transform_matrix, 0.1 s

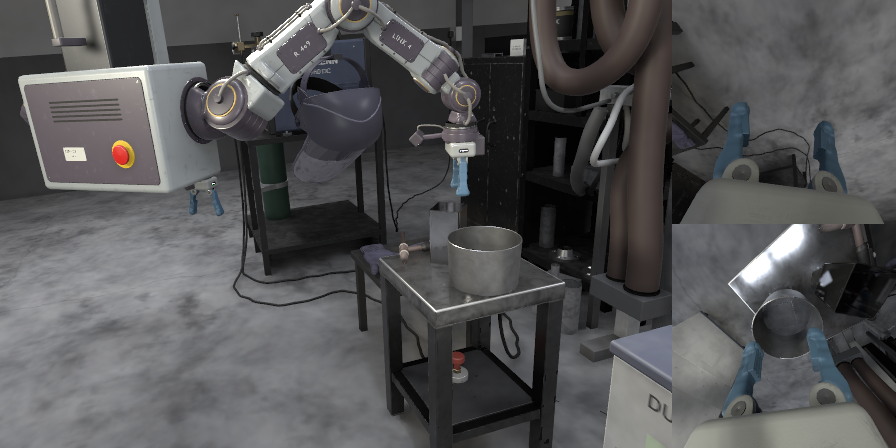R 274 -573 665, 1 0 -100, 95 32 1, 50. L 349 115 557, 0 0 -100, 0 100 0, 72. Base. Camera -732 -720 932, 87 37 -32, 36 -93 -7
right matrix: -0.319 0.948 0.006 0.274 0.948 0.319 0.004 -0.573 0.002 0.007 -1.000 0.665; gripper: 0.050
left matrix: -1.000 0.000 0.000 0.349 0.000 1.000 0.000 0.115 0.000 0.000 -1.000 0.557; gripper: 0.072
base: 0.000 0.000 0.000

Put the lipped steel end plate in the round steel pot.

done
